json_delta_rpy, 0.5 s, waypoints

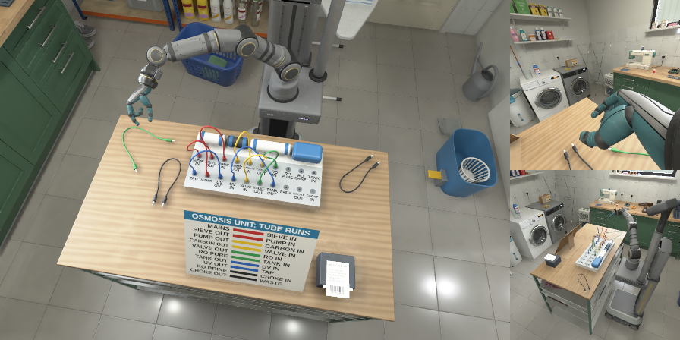R 494 -456 308, 67 36 -64, 47 -88 0, 17, tips 12 19 104, 13 61 105, 5 36 62. Base. Camera 1067 -13 1191, -45 -4 -89, -14 99 2

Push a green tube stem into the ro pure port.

{"arm": {"position": {"x": 0.3, "y": -2.0, "z": 0.0}, "rotation": {"roll": -0.3, "pitch": -0.2, "yaw": 0.0}, "grip": 0.22, "thumb": {"thumb_x": 0.9, "thumb_y": -1.0, "thumb_z": -0.2}, "index": {"index_x": -0.1, "index_y": 0.1, "index_z": -0.2}, "middle": {"middle_x": -0.1, "middle_y": 0.5, "middle_z": -0.2}}, "base": {"forward": -0.9, "left": -118.3, "turn_left": 0.2}}
